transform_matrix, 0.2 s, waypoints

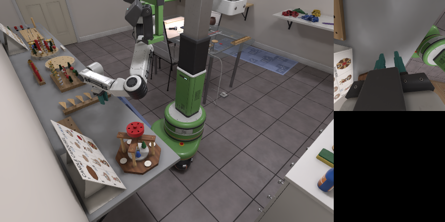R 624 -57 923, -3 2 -100, -87 -49 1, 28. Base. Camera 952 977 1718, -48 -58 -66, -78 63 1
matrix: 0.494 -0.869 -0.030 0.624 -0.869 -0.495 0.023 -0.057 -0.034 0.015 -0.999 0.923; gripper: 0.028
base: 0.000 0.000 0.000

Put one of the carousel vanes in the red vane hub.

matrix: 0.214 -0.977 -0.023 0.627 -0.976 -0.215 0.034 -0.164 -0.038 0.015 -0.999 0.893
